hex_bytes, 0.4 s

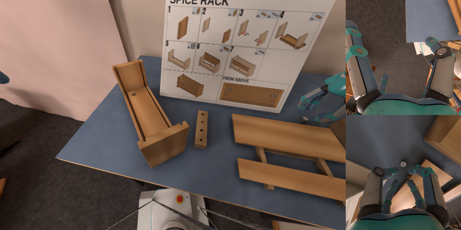R 408 259 212, 0 100 0, -43 0 -90, 30, tips 0 -22 123, 22 0 123, 0 22 123, -22 0 123. L -320 102 121, 0 100 2, 87 -1 50, 112, tips 0 63 123, 96 0 109, 0 -63 124, -95 0 109. Base. Head -5 52. Camera 308, 0 79 62, 100 0 0

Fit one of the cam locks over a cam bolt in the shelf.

8337D683285380FE15C338008008008008008008008008008008008008008008008008008001B0800800800800800800800800800800800800800800800800800
